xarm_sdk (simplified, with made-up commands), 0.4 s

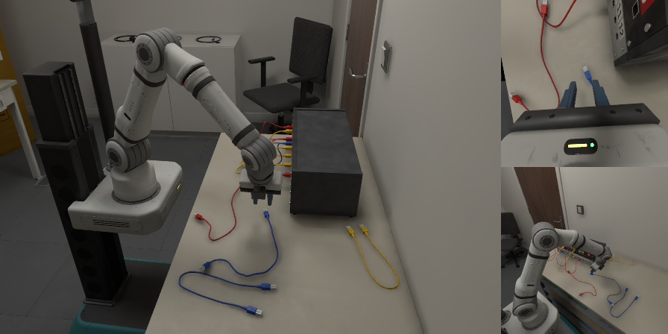R 516 -132 76, 0 40 -92, 100 -1 -1, 30. Base. Camera 629 -1067 745, -13 85 -51, 99 15 -1
arm.set_servo_cartesian([516.1, -132.5, 75.9, -179.7, -23.7, 89.6])
arm.set_gripper_position(235)
base.move(0.0, 0.0, 0.0)

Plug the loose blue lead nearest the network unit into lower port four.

arm.set_servo_cartesian([529.1, -113.4, 57.5, -179.5, -31.8, 109.8])
